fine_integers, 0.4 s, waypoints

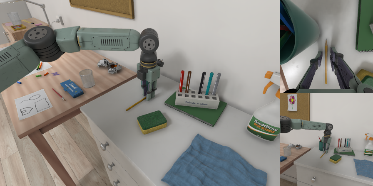R 552 -556 21, 4 4 -100, -70 -71 -6, 24. Camera -19 -568 461, 79 7 -61, 4 -100 -5
55152,-55567,2092,-28528,11722,-320,2380

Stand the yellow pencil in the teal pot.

55149,-55564,1639,-28532,11725,-329,673
